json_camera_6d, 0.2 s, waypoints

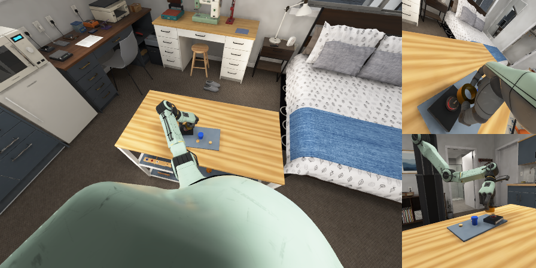R -83 -57 974, 1 55 84, 96 -24 15, 29, tips 22 23 132, 22 89 132, 8 53 76, -13 52 68. Camera 884, 1 -53 -85
{"arm": {"position": [-0.083, -0.057, 0.974], "rotation": [-0.280, -0.803, 0.527, 0.960, -0.238, 0.147], "gripper": 0.029, "thumb": [0.022, 0.023, 0.132], "index": [0.022, 0.089, 0.132], "middle": [0.008, 0.053, 0.076], "ring": [-0.013, 0.052, 0.068]}}

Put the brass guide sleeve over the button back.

{"arm": {"position": [-0.102, -0.058, 0.978], "rotation": [-0.282, -0.804, 0.523, 0.959, -0.237, 0.154], "gripper": 0.014, "thumb": [0.022, 0.031, 0.131], "index": [0.024, 0.081, 0.129], "middle": [0.008, 0.053, 0.076], "ring": [-0.013, 0.051, 0.068]}}
